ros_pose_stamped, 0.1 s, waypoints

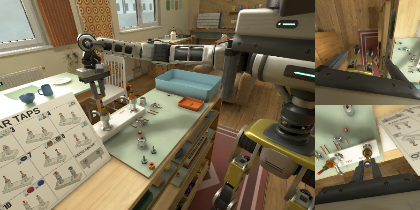R 461 -572 219, 0 0 -100, 98 18 0, 21. L 404 -1 390, 0 0 -100, 0 -100 0, 110. Base. Camera 649 60 513, -53 -68 -50, -78 63 -4
right_pose: {position: {x: 0.4614, y: -0.5721, z: 0.2190}, orientation: {x: 0.638, y: 0.770, z: 0.001, w: 0.001}}
right_gripper: {position: 0.0214}
left_pose: {position: {x: 0.4039, y: -0.0010, z: 0.3899}, orientation: {x: 1.000, y: 0.001, z: 0.000, w: 0.000}}
left_gripper: {position: 0.1100}
base: {forward: 0.0000, left: 0.0000, turn_left: 0.000}

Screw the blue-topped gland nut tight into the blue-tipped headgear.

right_pose: {position: {x: 0.4614, y: -0.5721, z: 0.2140}, orientation: {x: 0.644, y: 0.765, z: 0.002, w: 0.001}}
right_gripper: {position: 0.0000}
left_pose: {position: {x: 0.4038, y: -0.0006, z: 0.3902}, orientation: {x: 1.000, y: 0.001, z: 0.001, w: 0.000}}
base: {forward: 0.0004, left: 0.0001, turn_left: 0.000}
